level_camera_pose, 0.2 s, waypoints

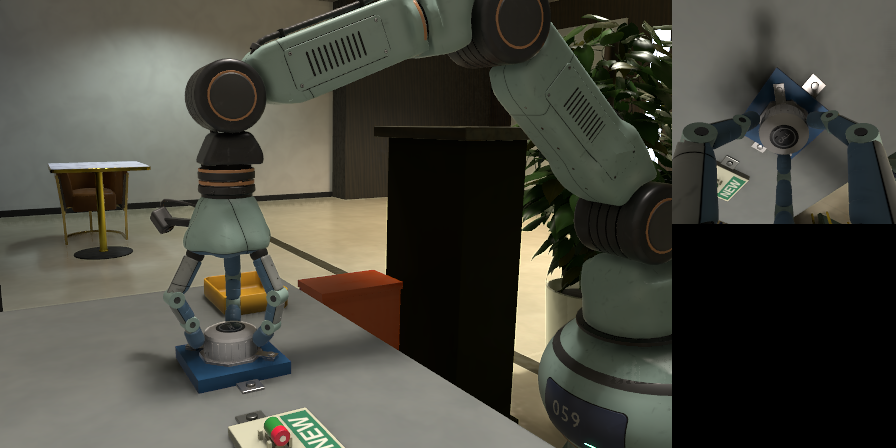R -116 225 607, 0 100 1, 80 0 59, 60, tips 0 -39 146, 32 19 146, -33 19 146. Camera 270, 0 17 98, 100 0 0
R471556402500600501580500559060t500500500i500500500m500500500

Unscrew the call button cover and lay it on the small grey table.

R471557402500600500580500559053t500504500i498499501m504498500
